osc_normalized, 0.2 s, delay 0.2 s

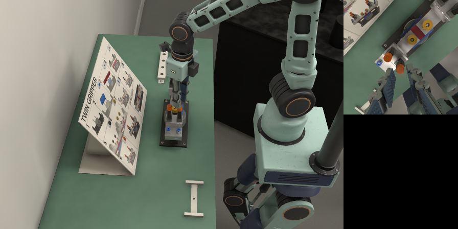R 356 -76 211, 0 1 -100, -48 -88 -1, 24. Base. Camera 331 876 1144, 4 -69 -73, -100 -7 1

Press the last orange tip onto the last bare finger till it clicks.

[0.028, -0.129, 0.222, -0.015, -0.008, 0.039, 0.41, 0.000, 0.000, 0.000]
